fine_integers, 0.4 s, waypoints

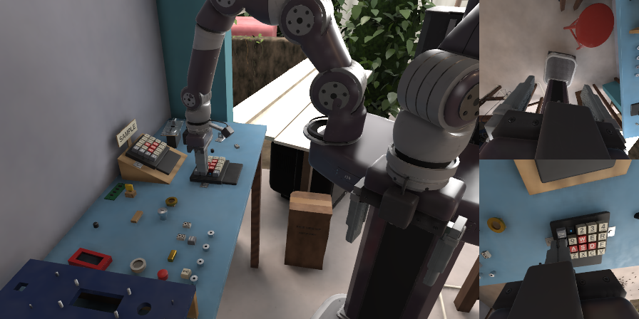R 180 -526 52, 0 1 -100, -84 -54 0, 5. L 331 54 250, 0 0 -100, 0 -100 0, 94. Base. Camera 690 122 585, -61 -59 -53, -69 72 -1
17994,-52580,5195,-27527,15036,33,504,33149,5403,24968,-31379,0,26,9400,0,0,0

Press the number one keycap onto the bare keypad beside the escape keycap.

29434,-42165,6345,-27475,15173,22,2838,33188,5574,24994,-31390,1,23,9400,5,-3,-1
